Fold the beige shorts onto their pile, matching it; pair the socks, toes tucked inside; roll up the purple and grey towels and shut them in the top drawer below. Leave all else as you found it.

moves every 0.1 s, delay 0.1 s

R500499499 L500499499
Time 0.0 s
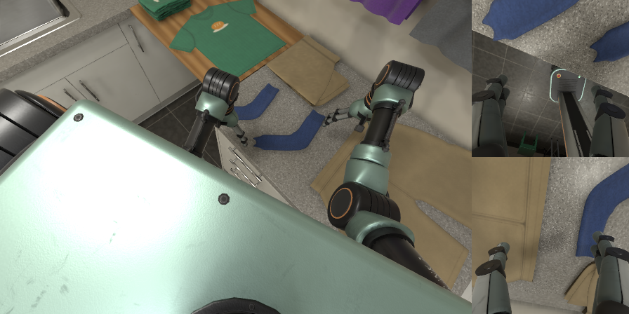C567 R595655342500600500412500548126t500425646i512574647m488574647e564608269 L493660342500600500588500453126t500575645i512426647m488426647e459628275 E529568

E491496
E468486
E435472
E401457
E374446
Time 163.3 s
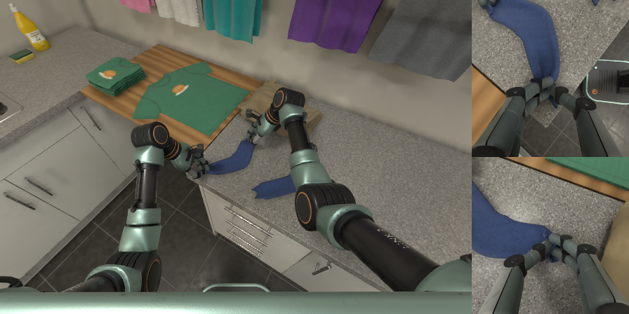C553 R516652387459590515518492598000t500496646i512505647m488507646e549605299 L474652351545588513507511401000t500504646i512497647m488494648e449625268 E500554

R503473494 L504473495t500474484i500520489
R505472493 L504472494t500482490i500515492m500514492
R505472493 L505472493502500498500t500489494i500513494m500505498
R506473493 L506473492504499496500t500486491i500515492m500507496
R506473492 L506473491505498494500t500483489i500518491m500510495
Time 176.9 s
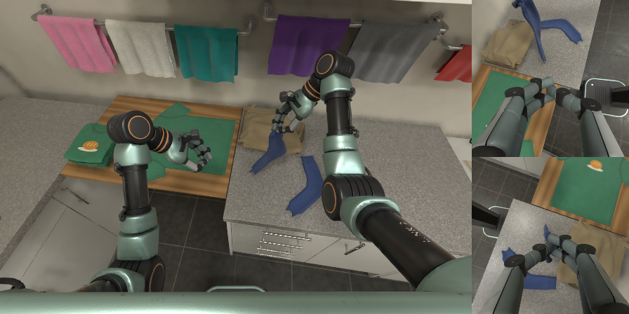C553 R537627376456590497477492597000t500496646i512504647m488507646e563603303 L480627345555580524513520403000t500503640i512497646m488503642e451626266 E500554

hold
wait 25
B498501497
B489506486
B476514469
B466521455
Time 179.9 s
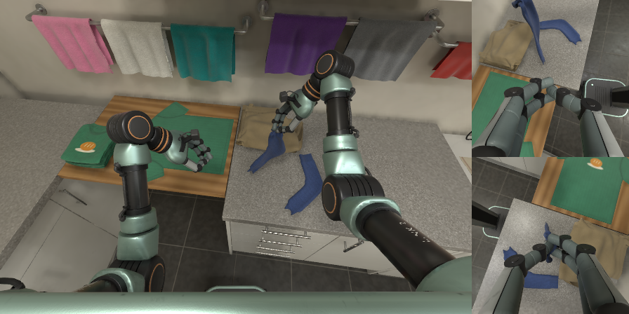C553 R537627375456590496477493597000t500496646i512504647m488507646e562602300 L480628344555580523513519403000t500503640i512497646m488503642e450626263 E500554

B463523451
B468519459
B481511476
hold
hold
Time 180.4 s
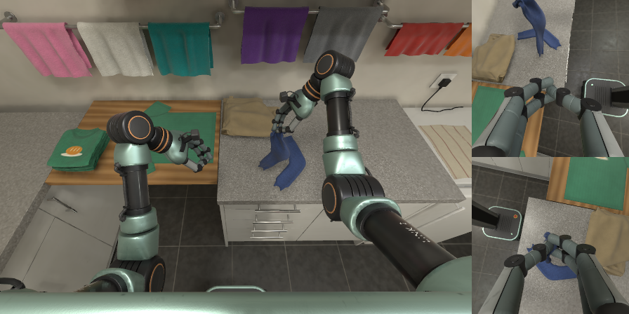C553 R537626378456590498477491597000t500496646i512504647m488507646e564602307 L480627347556580524513521403000t500503640i512497646m488503642e452626270 E500554

hold
hold
hold
hold
hold
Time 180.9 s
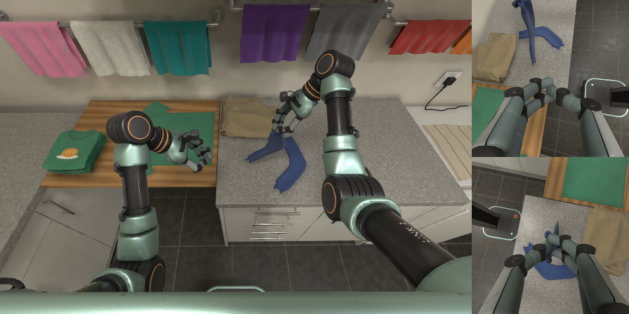C553 R537626375456590497477492597000t500496646i512504647m488507646e563603302 L480627345555580524513520403000t500503640i512497646m488503642e451626265 E500554

hold
hold
hold
hold
hold
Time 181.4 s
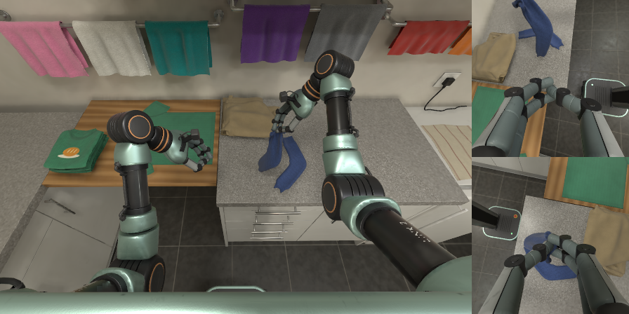C553 R537627376456590497477492597000t500496646i512504647m488507646e563602302 L480627345555580523513520403000t500503640i512497646m488503642e451626265 E500554

hold
hold
hold
hold
hold
